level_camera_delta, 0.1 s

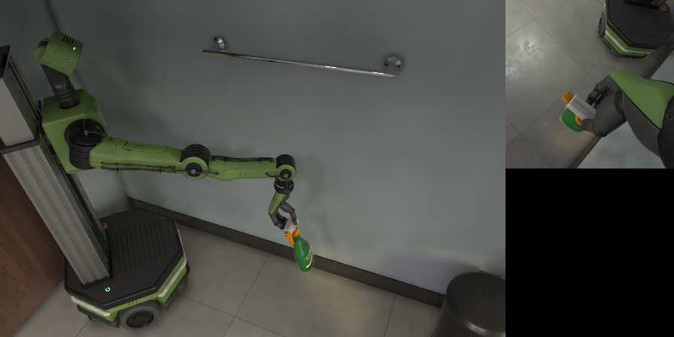R 13 1118 999, 49 84 -22, -84 52 11, 20, tips 14 32 123, 22 68 125, 3 67 125, -13 64 122. Camera 1684, -7 65 76, 99 11 0

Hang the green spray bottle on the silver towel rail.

R501469500500500500485t503536483i499478492m502484492r501497499
